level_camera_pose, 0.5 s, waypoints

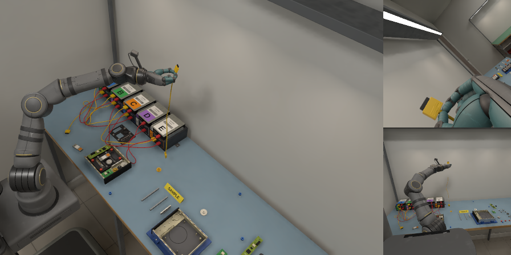R 12 673 931, 87 -6 49, 49 1 -87, 0, tips 15 30 91, 16 42 92, 5 37 54. Base. Camera 1203, 7 72 70, 99 -10 0
R503668483587494549549501413000t500500500i500500500m500500500 B500500500

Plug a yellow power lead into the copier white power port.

Rt500505498i501495497
